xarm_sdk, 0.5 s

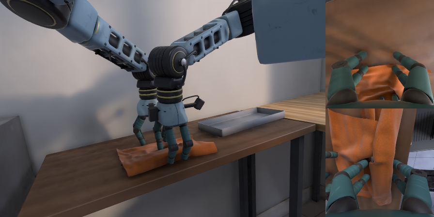R 362 96 24, 15 -3 -99, -98 16 -15, 49, tips 19 -33 131, 19 32 131, -19 32 131, -19 -33 131. L 504 75 17, 8 -2 -100, -35 -94 -1, 56, tips 18 36 131, 19 -36 131, -19 -36 131, -19 37 131. Base. Camera -17 326 216, 85 -49 -18, -51 -85 -11
right.set_servo_cartesian([362.2, 96.1, 23.6, -171.1, -0.1, -99.1])
right.set_gripper_position(371)
right.move_thumb(18.9, -32.7, 130.8)
right.move_index(18.6, 32.2, 130.9)
right.move_middle(-18.6, 32.3, 131.0)
right.move_ring(-18.6, -32.5, 130.7)
left.set_servo_cartesian([503.9, 75.5, 17.1, -179.4, -4.8, -20.7])
left.set_gripper_position(424)
left.move_thumb(18.5, 36.0, 131.1)
left.move_index(18.6, -35.9, 131.3)
left.move_middle(-18.6, -35.8, 130.7)
left.move_ring(-18.6, 36.8, 131.1)
base.move(0.0, 0.0, 0.0)

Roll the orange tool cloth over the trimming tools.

right.set_servo_cartesian([362.5, 96.1, 23.5, -171.2, -0.1, -99.1])
right.set_gripper_position(372)
right.move_thumb(18.9, -32.9, 130.8)
right.move_index(18.6, 32.1, 130.9)
right.move_ring(-18.6, -32.9, 130.7)
left.set_servo_cartesian([511.4, 75.1, 15.4, -178.8, -5.1, -20.1])
left.set_gripper_position(430)
left.move_thumb(18.4, 35.7, 131.2)
left.move_index(18.6, -36.3, 131.3)
left.move_middle(-18.6, -35.9, 130.6)
left.move_ring(-18.6, 36.0, 131.2)
base.move(-0.1, -0.2, 0.0)
